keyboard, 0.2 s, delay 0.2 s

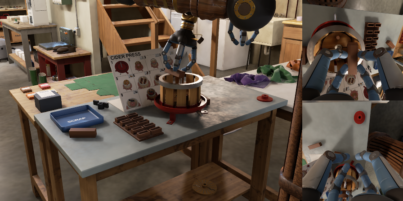R 450 275 1556, 0 100 0, -20 0 -98, 31, tips 0 -25 179, 25 0 178, 0 25 179, -25 0 179. L 111 366 1408, -26 95 -18, -15 -22 -96, 47, tips 0 33 178, 33 -1 177, 1 -33 177, -33 1 177. Camera 605, 0 35 94, 100 1 0

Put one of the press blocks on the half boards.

R> x1 L> d3 f30 w1 x15
